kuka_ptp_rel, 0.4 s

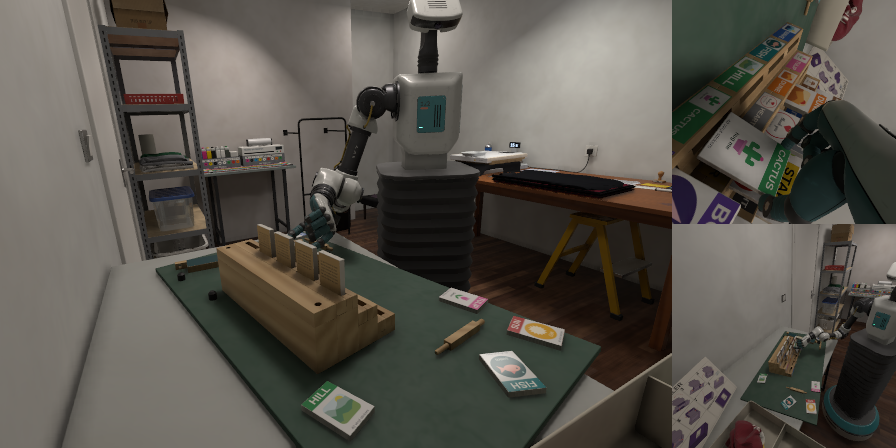R joints -5 21 118 -1 -46 -57, 493 -375 121, 61 -68 -40, 71 70 -11, 35, tips 15 12 125, 15 77 125, 6 45 63, -10 43 55, -22 42 51. Torso joints 395. Base. Camera 1225 -245 387, -96 -6 -29, -5 100 -4

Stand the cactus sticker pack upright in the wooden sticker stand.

PTP_REL {A1 -1.09, A2 -0.16, A3 -0.95, A4 -1.81, A5 3.47, A6 3.32}
GRIP(19.4)
